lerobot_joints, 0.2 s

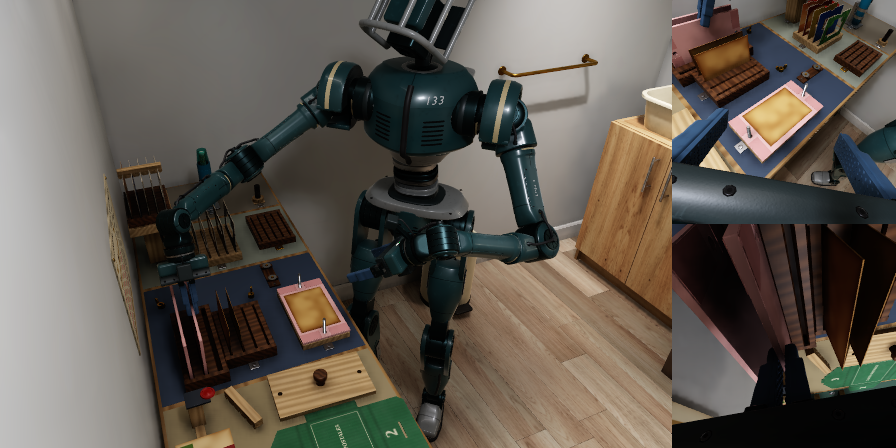R joints 50 38 -37 54 70 -71 -46, 624 -354 127, 33 32 -89, -70 71 -1, 5. L joints 34 26 -38 102 -95 75 -54, 427 2 222, -7 -82 -57, -99 14 -6, 110. Torso joints 493. Base. Camera 1362 322 980, -77 -32 -55, -38 92 -1
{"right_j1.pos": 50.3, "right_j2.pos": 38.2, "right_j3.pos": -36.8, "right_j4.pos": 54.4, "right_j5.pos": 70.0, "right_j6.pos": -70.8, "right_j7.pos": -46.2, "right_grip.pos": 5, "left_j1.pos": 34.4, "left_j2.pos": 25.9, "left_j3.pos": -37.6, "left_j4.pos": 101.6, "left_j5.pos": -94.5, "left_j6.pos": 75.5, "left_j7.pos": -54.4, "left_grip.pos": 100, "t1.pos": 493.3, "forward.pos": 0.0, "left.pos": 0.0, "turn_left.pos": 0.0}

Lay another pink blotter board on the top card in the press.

{"right_j1.pos": 50.8, "right_j2.pos": 40.2, "right_j3.pos": -36.3, "right_j4.pos": 59.6, "right_j5.pos": 69.9, "right_j6.pos": -73.5, "right_j7.pos": -42.8, "right_grip.pos": 0, "left_j1.pos": 34.3, "left_j2.pos": 26.0, "left_j3.pos": -37.5, "left_j4.pos": 101.7, "left_j5.pos": -94.5, "left_j6.pos": 75.5, "left_j7.pos": -54.4, "left_grip.pos": 100, "t1.pos": 493.4, "forward.pos": 0.0, "left.pos": 0.2, "turn_left.pos": 0.0}
